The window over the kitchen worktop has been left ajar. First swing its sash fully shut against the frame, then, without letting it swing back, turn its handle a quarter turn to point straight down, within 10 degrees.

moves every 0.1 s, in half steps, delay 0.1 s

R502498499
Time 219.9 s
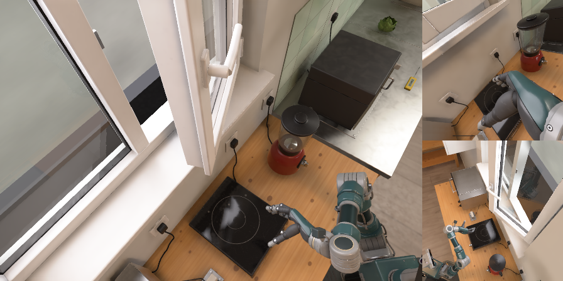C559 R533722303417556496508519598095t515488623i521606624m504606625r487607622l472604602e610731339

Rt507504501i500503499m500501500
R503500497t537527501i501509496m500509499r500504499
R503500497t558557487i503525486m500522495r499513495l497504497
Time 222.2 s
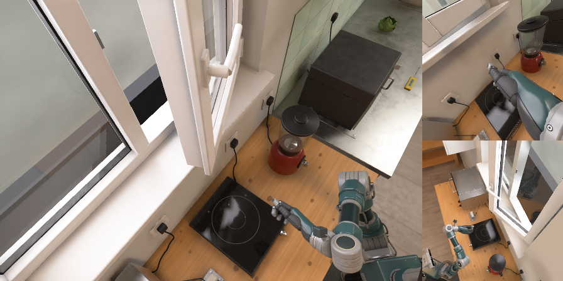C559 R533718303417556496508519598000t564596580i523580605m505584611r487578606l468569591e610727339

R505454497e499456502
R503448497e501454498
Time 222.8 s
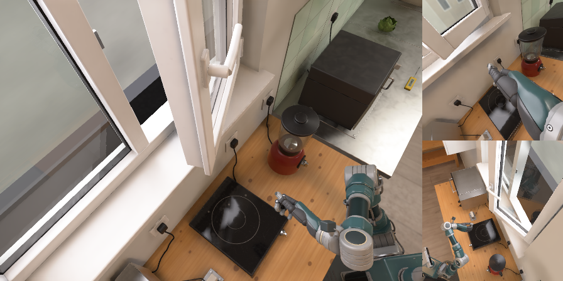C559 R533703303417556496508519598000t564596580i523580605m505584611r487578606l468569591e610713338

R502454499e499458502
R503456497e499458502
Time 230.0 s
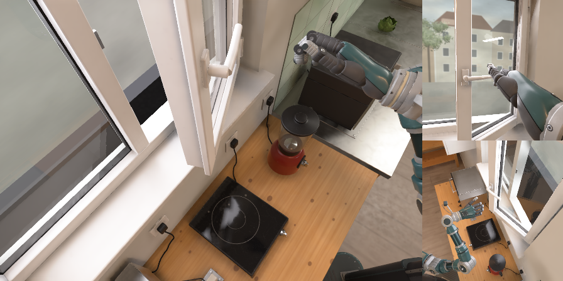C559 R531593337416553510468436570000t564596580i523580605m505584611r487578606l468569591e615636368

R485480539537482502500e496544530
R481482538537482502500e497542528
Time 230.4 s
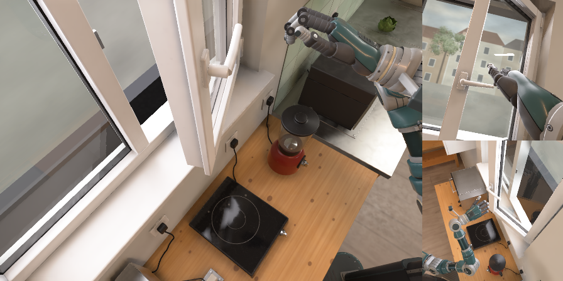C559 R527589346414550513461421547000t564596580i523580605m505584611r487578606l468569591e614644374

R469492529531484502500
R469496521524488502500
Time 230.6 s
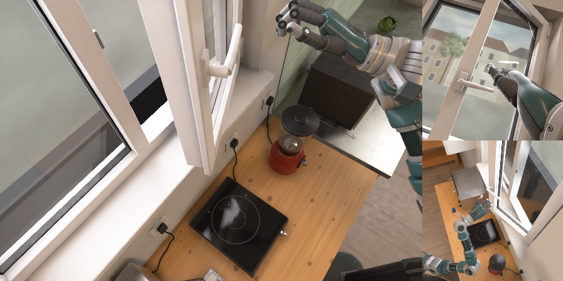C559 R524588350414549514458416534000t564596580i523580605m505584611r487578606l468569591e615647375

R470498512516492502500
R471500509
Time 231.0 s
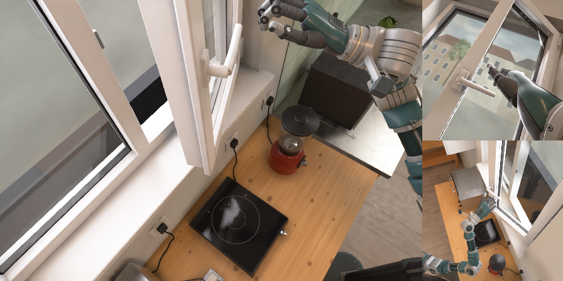C559 R516588354413546514457412521000t564596580i523580605m505584611r487578606l468569591e613649376

hold
hold
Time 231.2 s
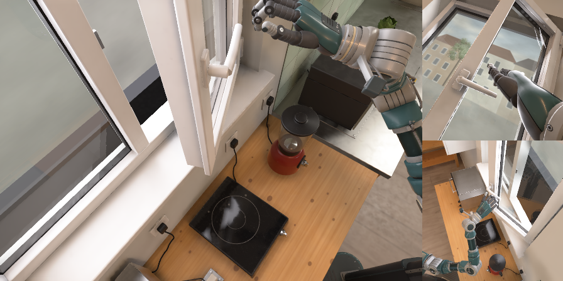C559 R515588354413546514457412521000t564596580i523580605m505584611r487578606l468569591e613649376

hold
hold
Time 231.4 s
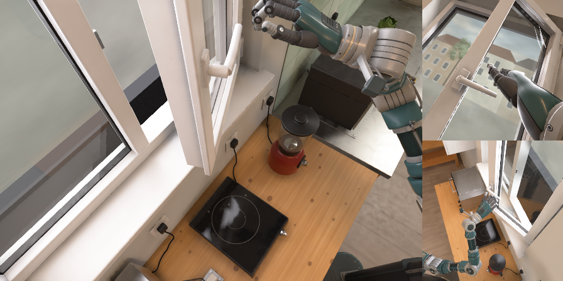C559 R515588354413546514457412521000t564596580i523580605m505584611r487578606l468569591e613649376

R504498495
R504498493
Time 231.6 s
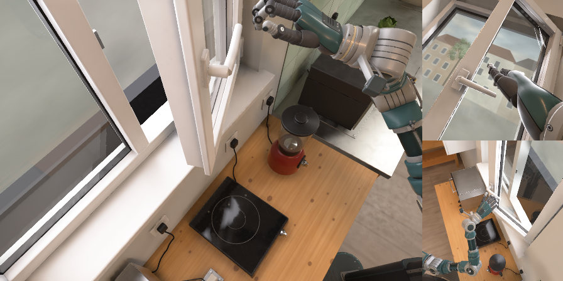C559 R515588354413546514457412521000t564596580i523580605m505584611r487578606l468569591e613649376

R506496493
hold
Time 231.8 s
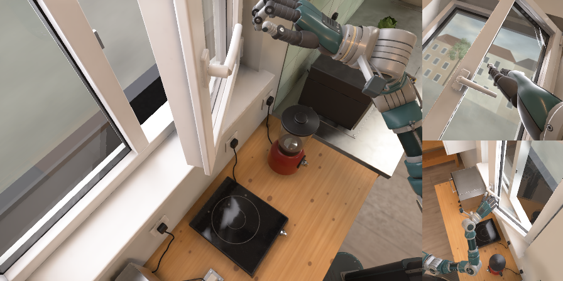C559 R515588354413546514457412521000t564596580i523580605m505584611r487578606l468569591e613649376

hold
hold
R480498499
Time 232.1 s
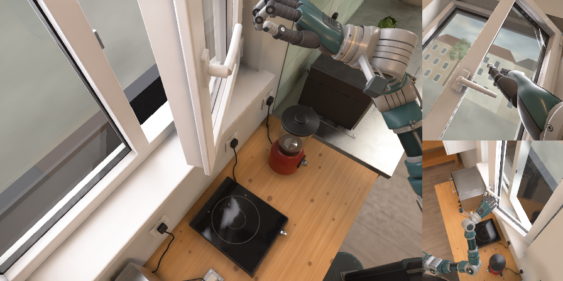C559 R515587354413546514457412521000t564596580i523580605m505584611r487578606l468569591e613649376

R456498502
R438502506
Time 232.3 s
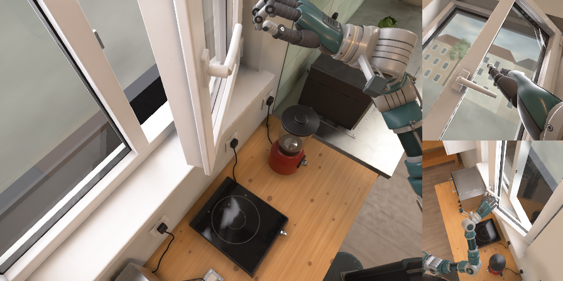C559 R514587354413546514457412521000t564596580i523580605m505584611r487578606l468569591e612648375

R439506510
R456518509
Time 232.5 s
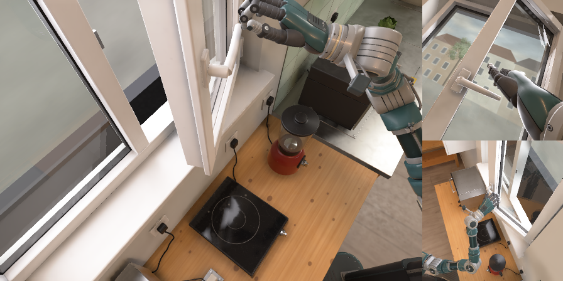C559 R507587355413547514457412521000t564596580i523580605m505584611r487578606l468569591e609647373

R476528506
R493542502
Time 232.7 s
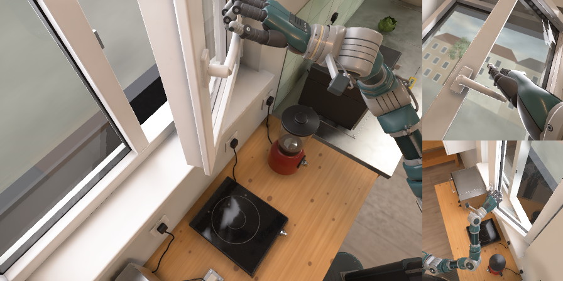C559 R501589356413547514456412521000t564596580i523580605m505584611r487578606l468569591e607647372

R502548499
R503540497
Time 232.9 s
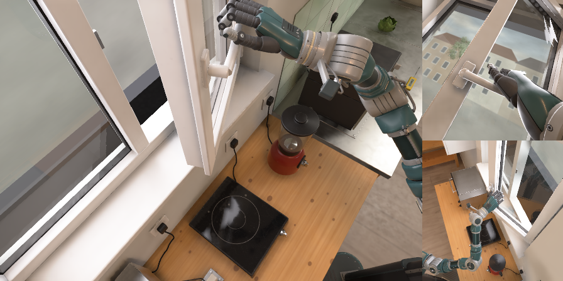C559 R500593357413546514457412521000t564596580i523580605m505584611r487578606l468569591e607650373

R501526496
Re507504506
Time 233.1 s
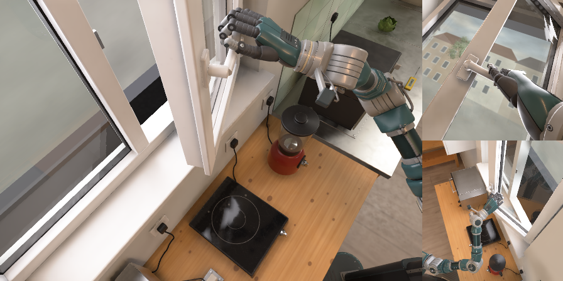C559 R500598357412546514457412521000t564596579i523580605m505584611r487578606l468569591e608653375

hold
Rt501498503
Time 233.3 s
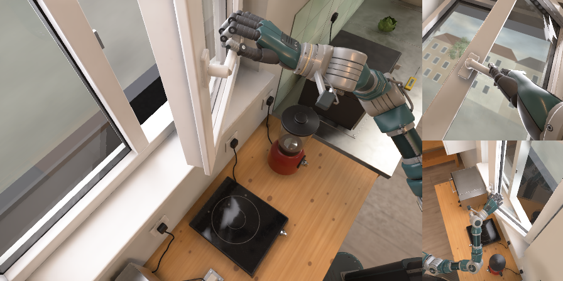C559 R500599357412546514457412521000t563597578i523580605m505584611r486580606l468569591e608653376

R498508499501502498500t501497503r500498500
hold
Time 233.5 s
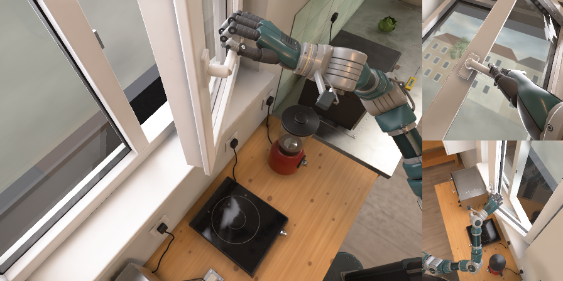C559 R500599357412546514457412521000t564597578i523580605m505584611r486580606l468569591e608653376

Rt501497503r501497500
R496506499t502496504
R481508501502504501500
R462508504503508503500t502496504
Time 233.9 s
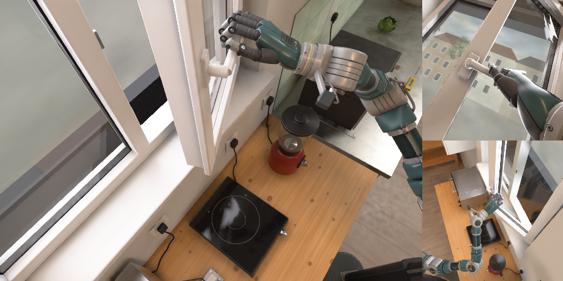C559 R500599357412546514457412522000t564597578i523580605m505584611r487579606l468569591e608653376

R435510509507512506500t501496504r500498500
R415512516507514506500
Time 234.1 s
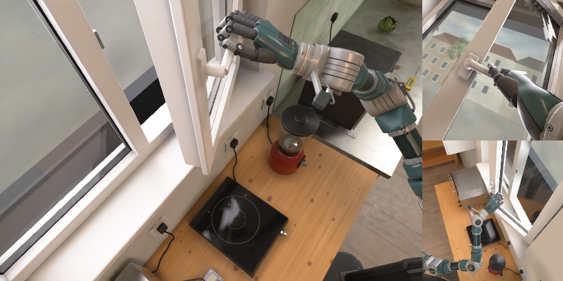C559 R498598358412545515459412522000t565596579i523580605m505584611r487578606l468569591e607652374

R407514522509516506500t501497504r499500500
R407514529509518506500t500497505r500501500
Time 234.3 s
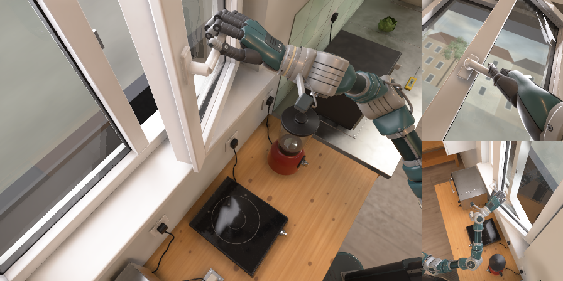C559 R491598359411542520462410522000t564596579i523580605m505584611r487577606l468569591e603651371

R412514534511518507500
R417512538511518507500t502496505r500501500
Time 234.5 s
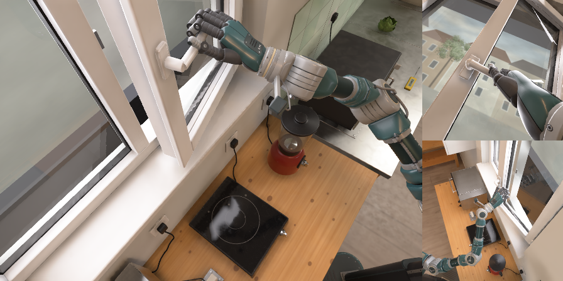C559 R481598362411539525466409522000t564596579i523580605m505584611r487577606l468569591e597650366

R430510537509516505500r500501500
R444510532509514505500
